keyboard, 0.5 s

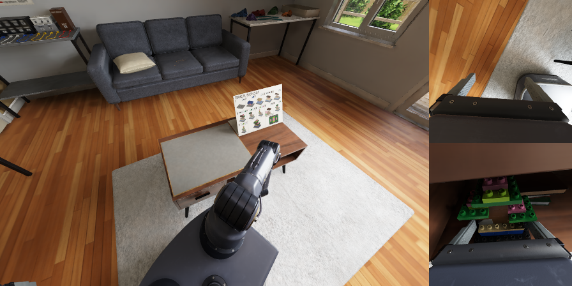R 201 957 503, -34 50 80, 92 0 39, 110. L -626 645 -106, 0 100 0, 66 0 75, 110. Base. Head -49 50. Camera 1242, 0 77 64, 100 0 0

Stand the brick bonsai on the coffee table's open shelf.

R> d39 r45 s92
